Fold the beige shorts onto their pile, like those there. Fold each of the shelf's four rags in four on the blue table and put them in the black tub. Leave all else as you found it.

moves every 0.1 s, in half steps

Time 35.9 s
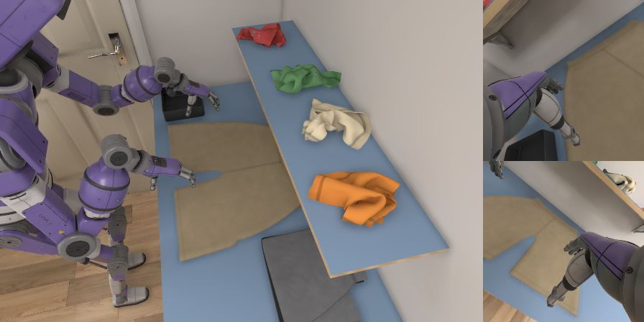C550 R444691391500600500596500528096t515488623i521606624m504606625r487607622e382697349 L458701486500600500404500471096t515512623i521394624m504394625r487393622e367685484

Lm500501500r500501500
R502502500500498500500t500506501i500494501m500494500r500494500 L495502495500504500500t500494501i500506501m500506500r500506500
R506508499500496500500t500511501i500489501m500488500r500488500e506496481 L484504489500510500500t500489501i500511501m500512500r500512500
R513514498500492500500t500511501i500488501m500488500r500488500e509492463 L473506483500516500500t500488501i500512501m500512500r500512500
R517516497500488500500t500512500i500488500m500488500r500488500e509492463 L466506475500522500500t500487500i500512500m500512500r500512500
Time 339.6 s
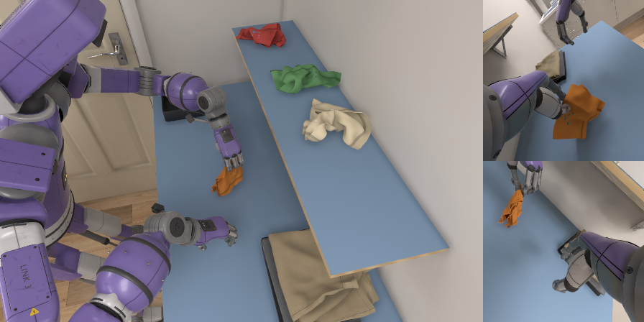C550 R478698346500600500587500549050t515514624i521579625m504579625r487580622e428633266 L486698414505600503455500589000t519455623i522440626m504448623r487442622e415659477

L491496515500494500500
L478494530500488500500
L465492548498482500500
L456488559498480502500
L451488568500476502500e432478557
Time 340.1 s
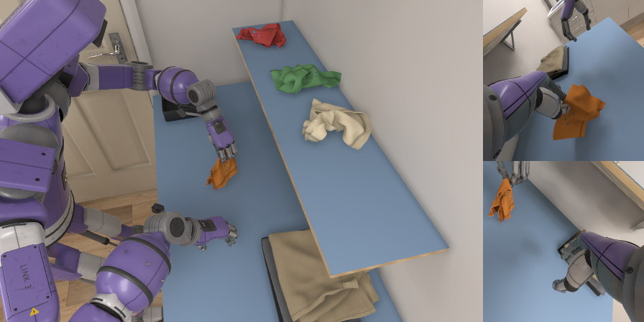C550 R478698346500600500587500549050t515514624i521579625m504579625r487580622e428633266 L479696424504600502444500583000t519455623i522440626m504448623r487442622e406658485

L446488571500474502500
R500498500 L444490571500474502500
L441490575500472502500
L440492572500472502500
L440494570500474502500
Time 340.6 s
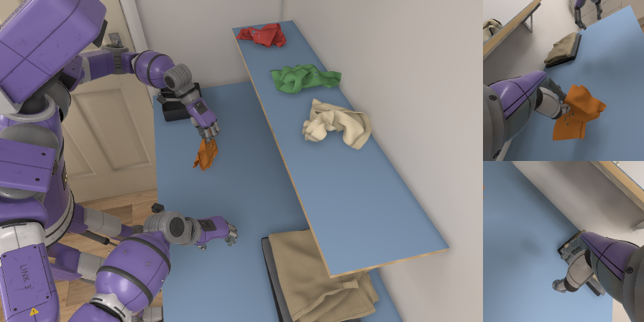C550 R478697346500600500587500549050t515514624i521579625m504579625r487580622e428633266 L464693443503600503425500566000t519455623i522440626m504448623r487442622e383649499

L438496572498472502500
L438496572498472502500
L436496569498472502500
L437498566498472502500
L437498568500472502500
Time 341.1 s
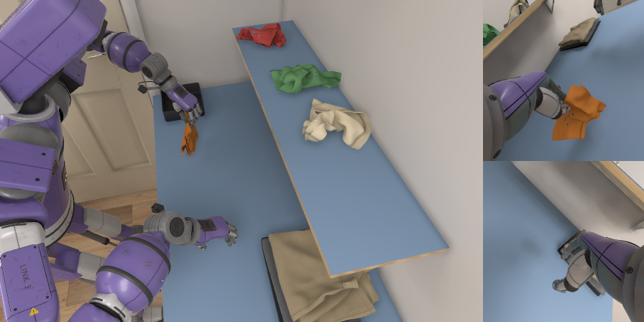C550 R478697346500600500587500549050t515514624i521579625m504579625r487580622e428633266 L446692463501600501410501543000t519455623i522440626m504448623r487442622e359627505

L434498569500472502500
L433498567498472502500
L435500567498472502500e454414475
L435500567498472502500e456428472
L435500567500474502500
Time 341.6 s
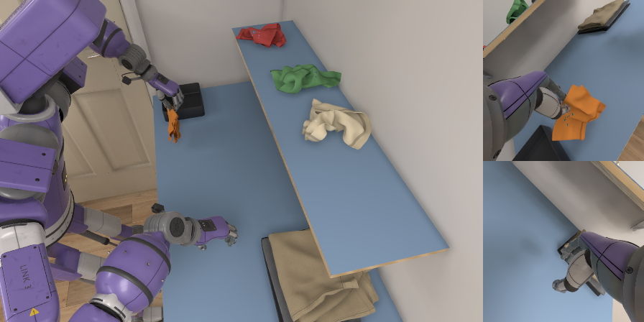C550 R478698346500600500587500549050t515514624i521579625m504579625r487580622e428633266 L428692481500600500402500518000t519455623i522440626m504448623r487442622e346600500

L432502569500474502500
L432502569500474500500
L435504565500476500500
L435506565502476500500
L440506562502478502500
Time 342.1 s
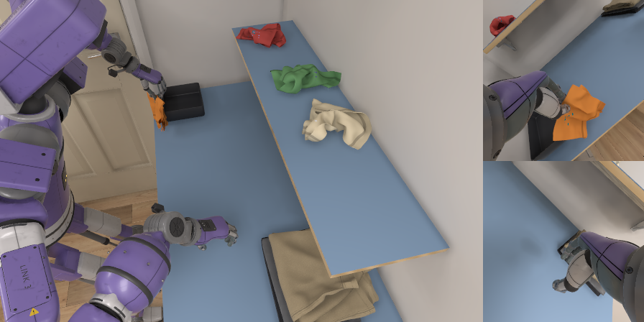C550 R479698346500600500587500549050t515514624i521579625m504579625r487580622e428633266 L410692499500600500400500494000t519455623i522440626m504448623r487442622e339587492

L445506557500480502500
L455506545500484502500
L467504535500488500500
L482502519
L493500505502498500500
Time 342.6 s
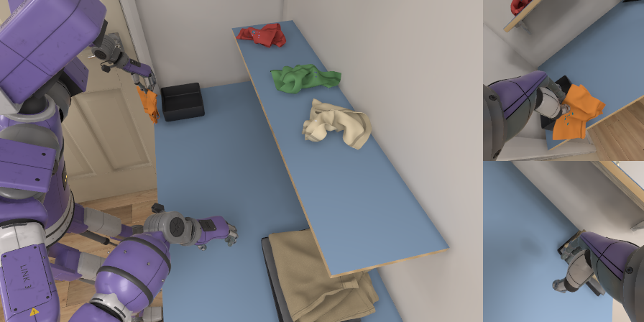C550 R478697346500600500587500549050t515514624i521579625m504579625r487580622e428633266 L399694510500600500402500481000t519455623i522440626m504448623r487442622e343582491

hold
hold
hold
hold
hold
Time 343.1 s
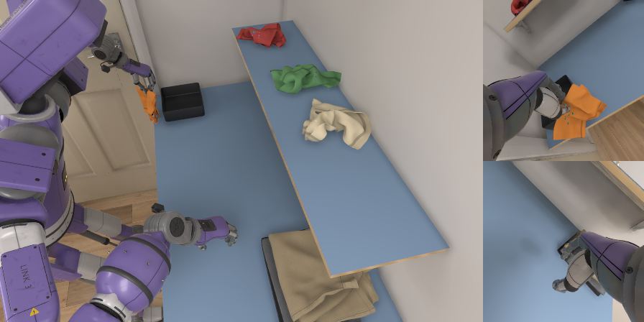C550 R478697346500600500587500549050t515514624i521579625m504579625r487580622e428633266 L399693510500600501402500481000t519455623i522440626m504448623r487442622e342582490

hold
hold
hold
L499502508498498500500
L495506517
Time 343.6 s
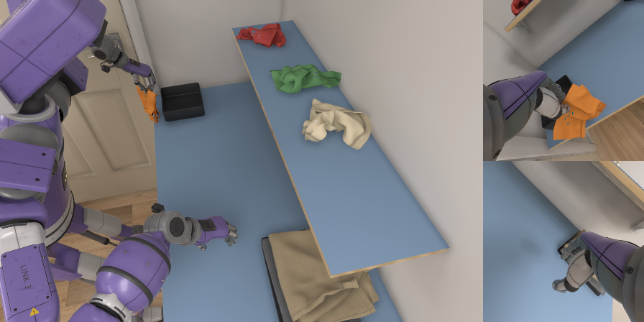C550 R478697346500600500587500549050t515514624i521579625m504579625r487580622e428633266 L399693511500600500402500480000t519455623i522440626m504448623r487442622e343582491

L493508525
L492510531500498500500
L493512537
L495516540502496500500
L497520538502496500500
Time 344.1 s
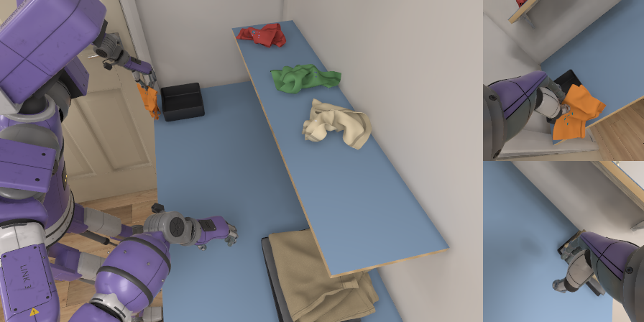C550 R478697346500600500587500549050t515514624i521579625m504579625r487580622e428633266 L398697520500600500402500479000t519455623i522440626m504448623r487442622e349584494

L502522533500496500500
L513526529500496498500
L524526523501498496500
L529524518503500496500
L534522516503500496500
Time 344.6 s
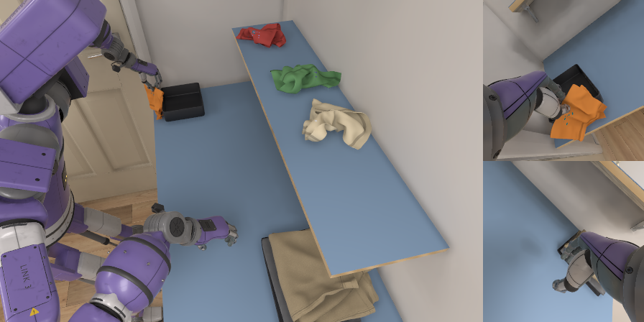C550 R478697346500600500587500549050t515514624i521579625m504579625r487580622e428633266 L402704527502600500403502476000t519455623i522440626m504448623r487442622e351592498

L534520514
L534522513501500496500
L535522511501500494500
L535524509503500494500
L533522508503500496500
